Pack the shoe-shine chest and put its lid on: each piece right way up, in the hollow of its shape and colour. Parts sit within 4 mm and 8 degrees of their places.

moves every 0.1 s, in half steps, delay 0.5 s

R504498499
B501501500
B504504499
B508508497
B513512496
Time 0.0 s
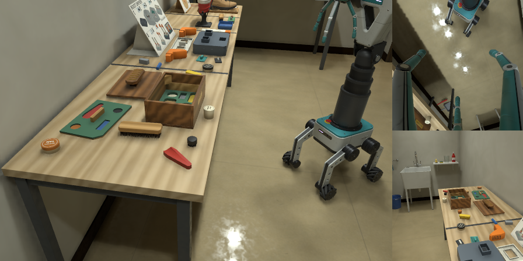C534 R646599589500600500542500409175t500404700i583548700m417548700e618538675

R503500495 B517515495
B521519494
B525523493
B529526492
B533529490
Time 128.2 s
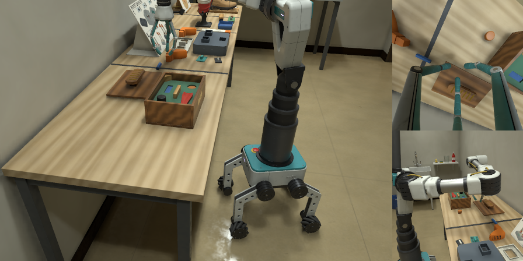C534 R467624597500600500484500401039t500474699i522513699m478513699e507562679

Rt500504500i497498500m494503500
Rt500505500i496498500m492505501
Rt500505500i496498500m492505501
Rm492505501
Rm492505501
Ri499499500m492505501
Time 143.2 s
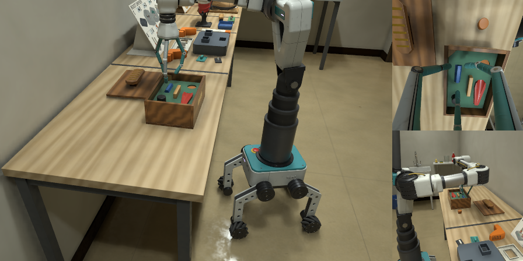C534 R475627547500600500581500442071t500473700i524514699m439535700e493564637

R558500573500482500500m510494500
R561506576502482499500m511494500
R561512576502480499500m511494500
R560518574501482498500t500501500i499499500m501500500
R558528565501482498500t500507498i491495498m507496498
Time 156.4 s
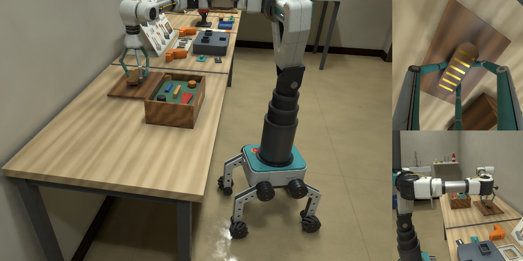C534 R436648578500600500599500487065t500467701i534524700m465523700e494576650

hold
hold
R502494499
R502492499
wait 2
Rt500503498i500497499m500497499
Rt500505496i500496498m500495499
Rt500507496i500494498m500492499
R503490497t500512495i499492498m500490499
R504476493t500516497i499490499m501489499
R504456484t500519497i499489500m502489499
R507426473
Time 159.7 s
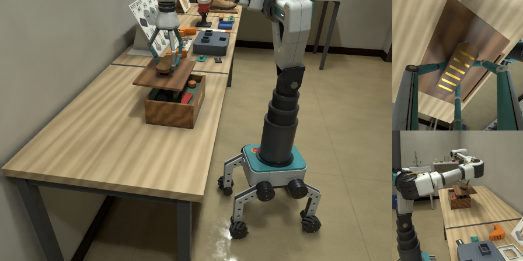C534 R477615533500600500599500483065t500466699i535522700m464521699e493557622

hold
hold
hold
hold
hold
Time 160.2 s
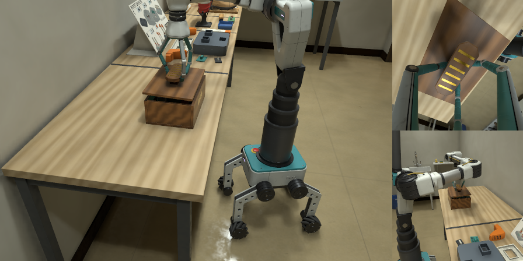C534 R485620526500600500598500482065t500466699i535522700m464521699e494559617

R501498498
hold
hold
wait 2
R506494498
R510496499
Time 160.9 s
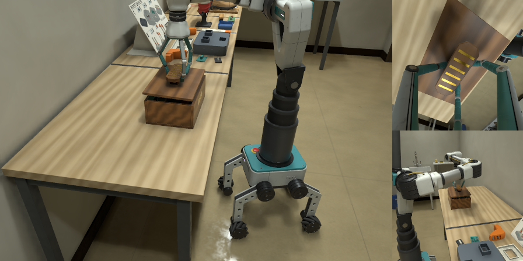C534 R485620526500600500598500482065t500466699i535522700m464521699e494559617

R512498499
R510502499
R506506498
R504510499
R502510499
R502510499
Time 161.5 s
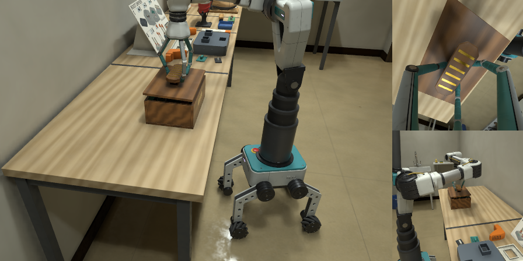C534 R486621526500600500598500482065t500466699i535522700m464521699e494559617

R502510499
R503510497
R503510497
hold
hold
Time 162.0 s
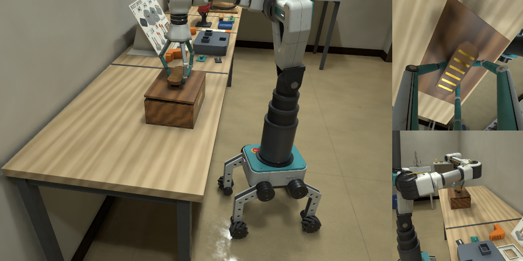C534 R486623526500600500598500482065t500466699i535522700m464521699e493560617

hold
Rt500492500i510506500m490506500
Rt500486500i521512499m479512499
R504498499t500481500i523513500m477513500
R502502499t500490500i513508499m488508499
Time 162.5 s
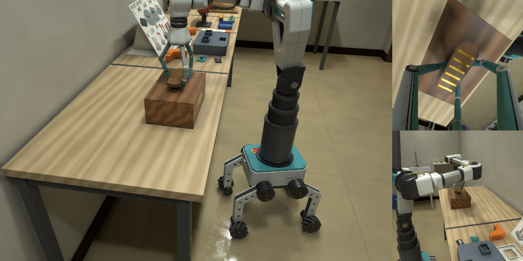C534 R486626526500600500598500482065t500466699i535521700m464520699e493562618

R502502499t500502500i498499500m503499500
Rt500507500i492495500m508496500
Ri492496501m507496501
Ri496498500
Ri498499500m502499500
hold
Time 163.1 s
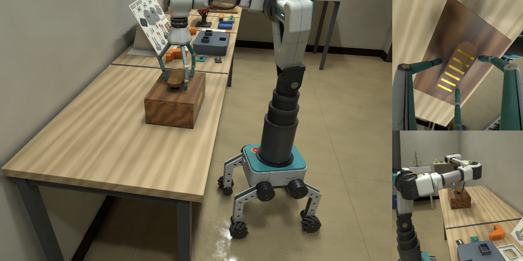C534 R486626526500600500598500482110t500448699i557533699m443533699e493562618

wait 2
R501476498
R501452498
R501424498
R504412499e508452492
R504416499e509454493
R504430499e509458493
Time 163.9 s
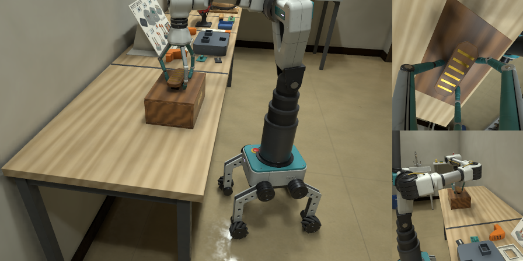C534 R486626526500600500598500482092t500455699i549528699m452528699e493562618

R504454499
hold
hold
hold
hold
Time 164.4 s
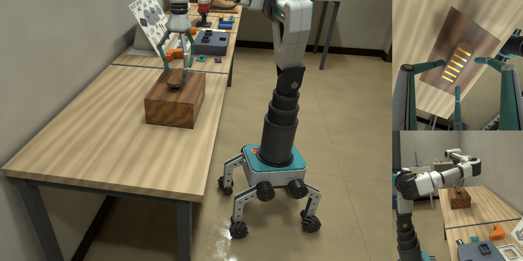C534 R486613526500600500598500482092t500455699i549528699m452528699e494555617

hold
hold
hold
hold
hold
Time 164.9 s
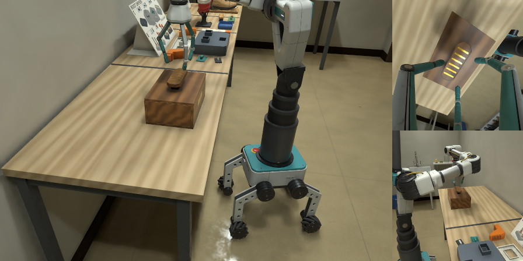C534 R486607526500600500598500482092t500455699i549528699m452528699e495552616

hold
hold
hold
hold
hold
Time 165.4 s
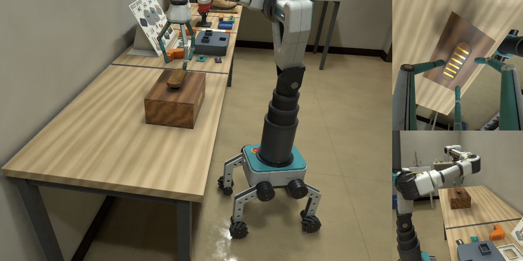C534 R486607526500600500598500482092t500455699i549528699m452528699e495552616

done
